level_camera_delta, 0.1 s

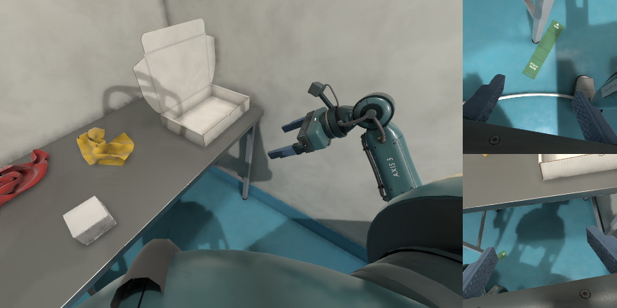R 133 340 378, -66 67 34, 46 1 89, 110. L -385 826 -185, -8 93 36, 97 -1 23, 84. Base. Camera 1315, 0 72 69, 100 0 0

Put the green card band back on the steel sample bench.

R500500500500500500500 L500500500 B499506457
